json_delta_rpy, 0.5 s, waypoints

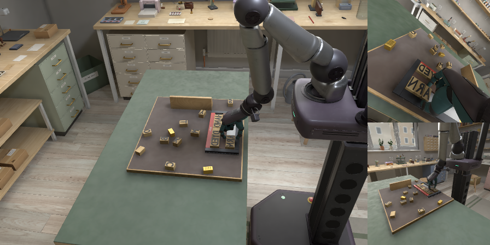R 376 17 50, 0 0 -100, 100 0 0, 25, tips 14 19 124, 15 73 125, 7 45 62, -10 43 56, -22 42 51. Base. Camera 336 1000 901, 18 -77 -62, -98 -18 -7

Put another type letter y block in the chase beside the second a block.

{"arm": {"position": {"x": 9.4, "y": -12.3, "z": 26.2}, "rotation": {"roll": -3.0, "pitch": 0.0, "yaw": 5.5}, "grip": 0.29, "thumb": {"thumb_x": 0.0, "thumb_y": -2.0, "thumb_z": 0.0}, "index": {"index_x": 0.0, "index_y": 2.5, "index_z": 1.0}, "middle": {"middle_x": 0.0, "middle_y": -1.0, "middle_z": 6.0}, "ring": {"ring_x": 0.0, "ring_y": -2.0, "ring_z": 6.0}, "little": {"little_x": 1.0, "little_y": -2.0, "little_z": 5.0}}, "base": {"forward": -0.1, "left": -0.1, "turn_left": 0.0}}
